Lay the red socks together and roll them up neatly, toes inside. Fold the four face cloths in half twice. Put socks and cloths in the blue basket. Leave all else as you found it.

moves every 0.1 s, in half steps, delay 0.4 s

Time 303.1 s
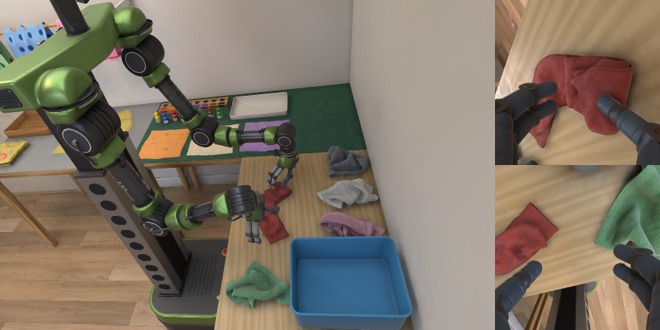C542 R467724422500600500475500403078t500452646i512547647m488547647e386702426 L484752498453581465566558548043t500530645i512470646m488471646e415695531

L494512498
L494510498498500503500t500503500
Lt500504501
Lt500506501
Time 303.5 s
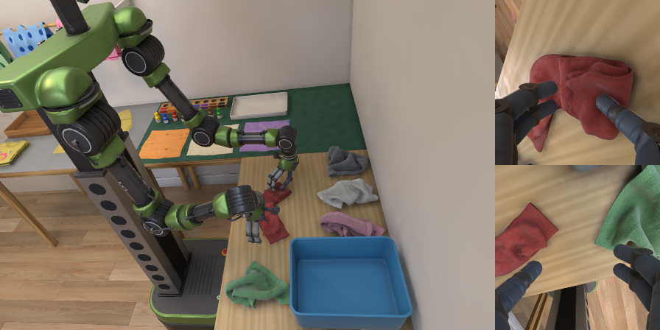C542 R468724422500600500475500403078t500452646i512547647m488547647e386702426 L484755497452580465565560547041t500529646i512470646m488471646e416695531

Lt500507502
Lt500508502
hold
Lt500509502
Lt500510502
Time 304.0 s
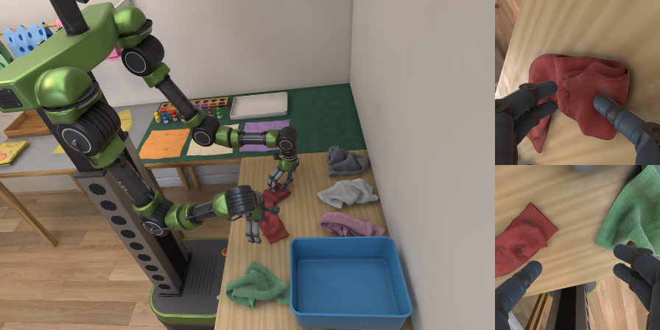C542 R467724422500600500475500403078t500452646i512547647m488547647e386702426 L484756497451579464564561547039t500527644i512470646m488471646e416694531

L494504501
L494494501500500500500t500511503
L494482501t500511503
L496476499501500498500t500511502
L497474500
L497476500502500497500
L499482502502500497500t500497499i500501500m500501500
L500490503502500497500t500495498i500502500m500502500
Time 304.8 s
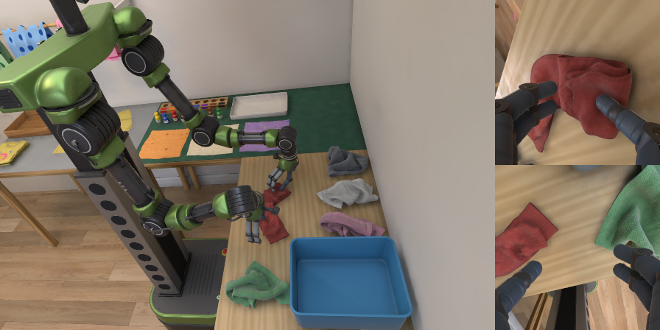C542 R467724422500600500474500403078t500452646i512547647m488547647e386702426 L483754497451579464564561547043t500531646i512470646m488471646e416695531

L505496506502500497500t500496499i500501500m500501500
L512498511503500495500
L519500515503500495500t500495499i500503500m500503500
L523502519503500495500t500497500i500500501m500500501
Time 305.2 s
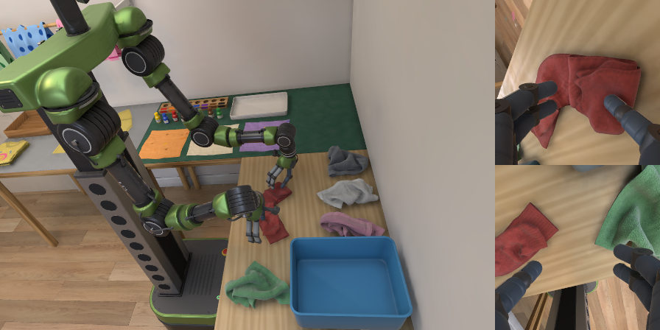C542 R468724422500600500474500403078t500452646i512547647m488547647e386702426 L483751497453581465565559548050t500538647i512470646m488471646e415695531

L523504519503500495500t500497500i500502500m500502500
L519504515503500495500t500493499i500505499m500505499
L512504511503500495500t500499500i500499500m500499500
L507508507503500495500i500498500
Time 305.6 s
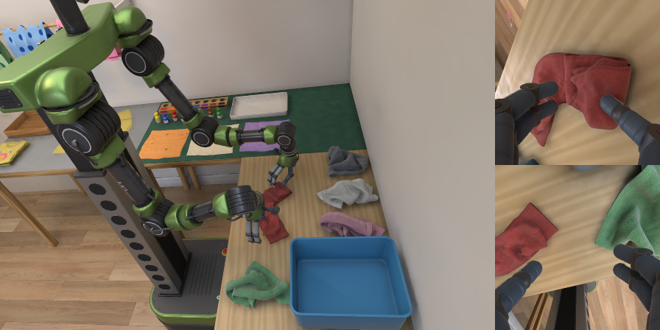C542 R468724422500600500475500403078t500452646i512547647m488547647e386702426 L485750498455582466566557549044t500533645i512472646m488472646e415695531

L502510504
L499516502502500497500
L497518500
L498520499502500497500
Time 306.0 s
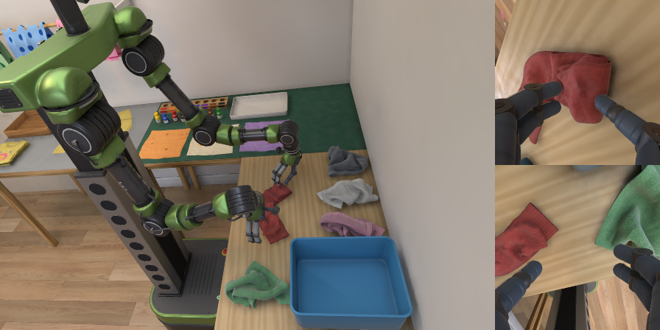C542 R468724422500600500475500403078t500452646i512547647m488547647e386702426 L489751501457584468568554550035t500527645i512475646m488475646e417694531

L497520498
L497516500
L497510500501500498500
L497506500
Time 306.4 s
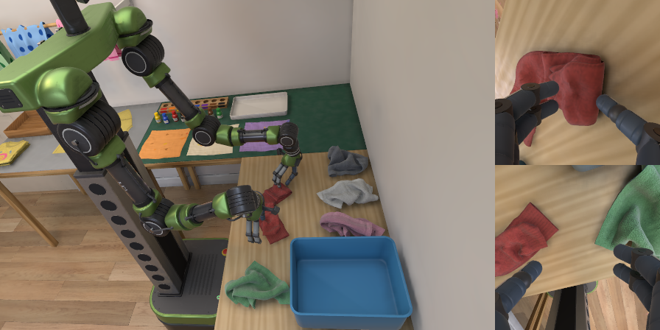C542 R468724422500600500475500403078t500452646i512547647m488547647e386702426 L490754501458585469569552551040t500529645i512472646m488472647e417694531

L497502500501500498500
hold
hold
L494502498502500497500t500498501i500503500m500503500
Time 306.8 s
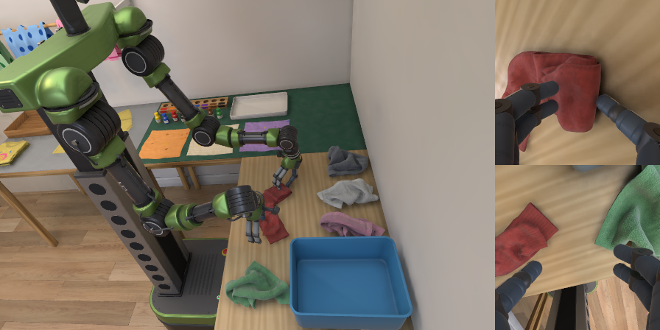C542 R468724422500600500475500403078t500452646i512547647m488547647e386702426 L490757501459586470569551551040t500529645i512472646m488472647e417694531

L491502496505500493500t500498500i500502500
L489504492506500492500t500496499i500503499m500504499
L489504492506500492500t500497499i500503499m500504499
L489504495t500497499
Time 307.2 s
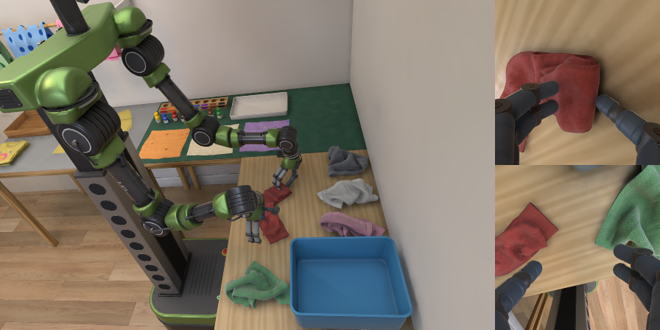C542 R468724422500600500475500403078t500452646i512547647m488547647e386702426 L490757501460587470570550551040t500529645i512472646m488472647e416695531

L491502496502500497500t500498500i500502500
L491504496t500498500i500502500m500502500
L491504496
L491504496t500499500i500502500m500502500
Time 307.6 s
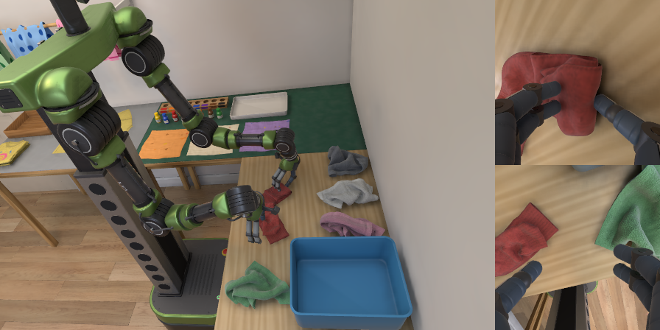C542 R468724422500600500474500403078t500452646i512547647m488547647e386702426 L488758500463589473572545553033t500525644i512475646m488476646e413696530

L491504496t500499500
L491504496i500502500m500502500
L492504497
Lt500500501
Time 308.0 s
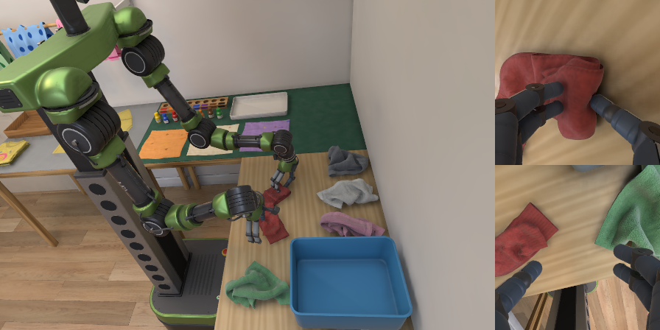C542 R468724422500600500475500403078t500452646i512547647m488547647e386702426 L487758499465590474572544553028t500522644i512477645m488478646e412696530

Lt500500501i500501500m500501500
Lt500500501m500501500
L496504499t500500501i500502501m500502500
hold
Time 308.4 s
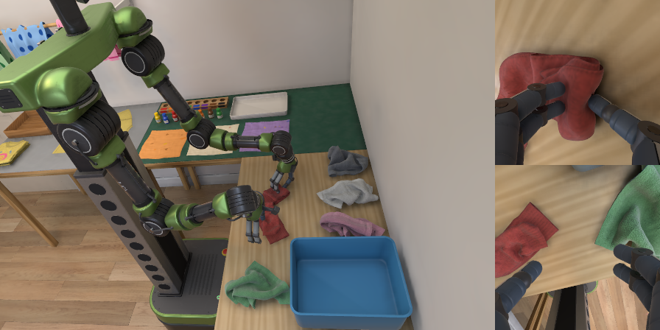C542 R468724422500600500475500403078t500452646i512547647m488547647e386702426 L486759499465590474572543554024t500520643i512479645m488480646e411697530

Lt500500501i500502500m500502500
L496502499t500500501i500502500m500502500
Lt500499501i500502500m500502500
Li500502500m500502500
Lt500499500i500502500m500502500
Li500503500m500503500
Lt500499500
hold
Lt500499500i500502499m500502499
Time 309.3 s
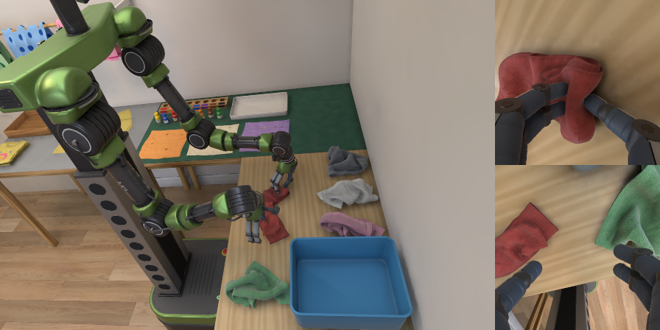C542 R468724422500600500474500403078t500452646i512547647m488547647e386702426 L486759499465590474572544554015t500515644i512483646m488484646e411697530

Lt500499500
Lm500502499
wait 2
L504498505
L510498510500500497500
L517496514
L520496516502500497500m500501500
L523496519
L524496522502500497500i500501500
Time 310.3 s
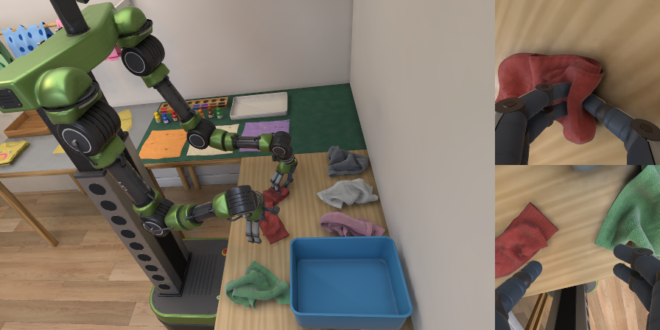C542 R468724422500600500475500403078t500452646i512547647m488547647e386702426 L486759499465590474572544553011t500514644i512486645m488486645e411697530

L525496520m500501500
L527496521502500497500
L527496521t500499500
L527494521502500497500m500501500
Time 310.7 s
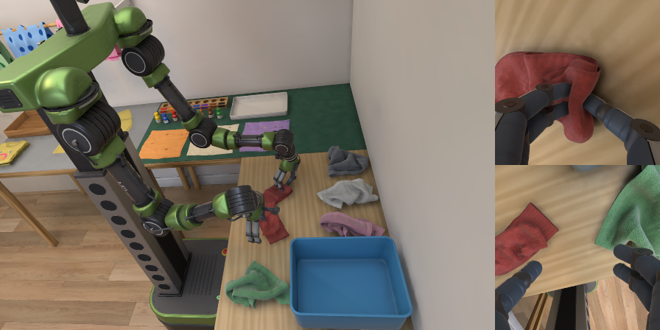C542 R468724422500600500474500403078t500452646i512547647m488547647e386702426 L490759502466591475573542554011t500514644i512486645m488486645e413696530

L527494521502500497500
L524494522502500497500i500501500
L524496522502500497500t500499500m500501500
L523496519
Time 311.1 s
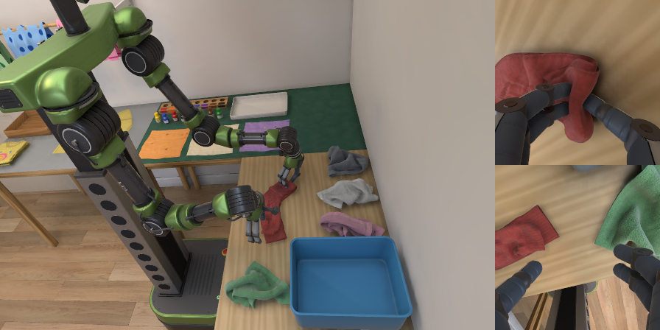C542 R468724422500600500475500403078t500452646i512547647m488547647e386702426 L495758505467591476574541554010t500514644i512486646m488487646e416695531

L520496516502500497500
L517496514t500499500i500501500m500502500
hold
hold
